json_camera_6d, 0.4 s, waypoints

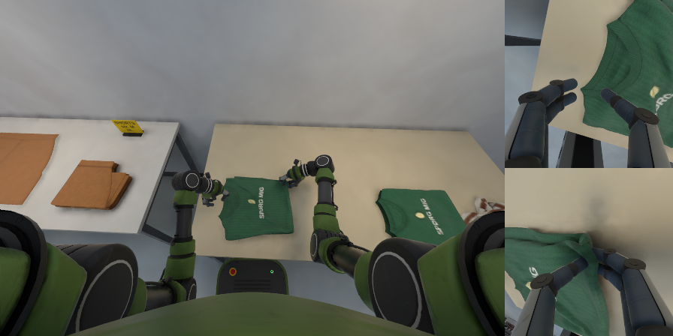R 172 85 929, -34 49 80, 94 21 27, 0, tips 0 -8 142, 12 9 145, -12 9 145. L -162 149 811, 0 54 84, 96 -25 16, 34, tips 0 26 146, 12 -25 146, -12 -25 147. Base. Head 0 57. Camera 1661, 0 -54 -84
{"right": {"position": [0.172, 0.085, 0.929], "rotation": [0.033, -0.847, 0.531, 0.939, 0.208, 0.273], "gripper": 0.000, "thumb": [0.000, -0.008, 0.142], "index": [0.012, 0.009, 0.145], "middle": [-0.012, 0.009, 0.145]}, "left": {"position": [-0.162, 0.149, 0.811], "rotation": [-0.293, -0.807, 0.513, 0.956, -0.245, 0.160], "gripper": 0.034, "thumb": [0.000, 0.026, 0.146], "index": [0.012, -0.025, 0.146], "middle": [-0.012, -0.025, 0.147]}, "base": [0.000, 0.000, 0.000], "head": [0.001, 1.002]}

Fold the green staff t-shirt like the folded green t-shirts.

{"right": {"position": [0.193, 0.096, 0.922], "rotation": [0.044, -0.846, 0.532, 0.942, 0.212, 0.260], "gripper": 0.000, "thumb": [0.000, 0.014, 0.129], "index": [0.012, -0.009, 0.136], "middle": [-0.012, -0.009, 0.136]}, "left": {"position": [-0.143, 0.157, 0.806], "rotation": [-0.280, -0.809, 0.517, 0.960, -0.234, 0.154], "gripper": 0.034, "thumb": [0.000, 0.027, 0.146], "index": [0.012, -0.025, 0.146], "middle": [-0.012, -0.025, 0.147]}, "base": [0.009, 0.011, 0.013], "head": [-0.001, 1.003]}
